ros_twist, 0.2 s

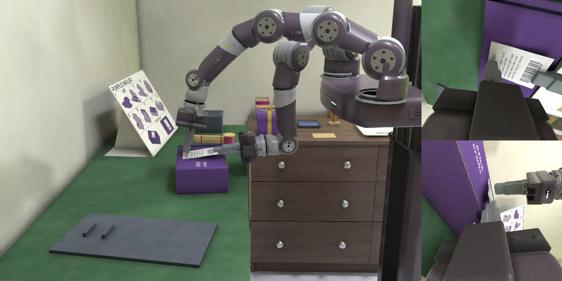R 496 -12 92, 100 0 -9, 9 0 100, 0. L 593 -9 106, 20 0 -98, -98 0 -20, 0. Base. Camera 548 1424 561, -2 -96 -29, -100 3 -2

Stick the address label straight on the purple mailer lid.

right_twist: {linear: {x: -0.002, y: 0.003, z: 0.002}, angular: {x: 0.00, y: 0.00, z: 0.00}}
right_gripper: {position: 0.000}
left_twist: {linear: {x: -0.001, y: -0.001, z: -0.049}, angular: {x: 0.00, y: 0.00, z: 0.00}}
left_gripper: {position: 0.000}
cmd_vel: {linear: {x: 0.000, y: 0.000}, angular: {z: 0.00}}
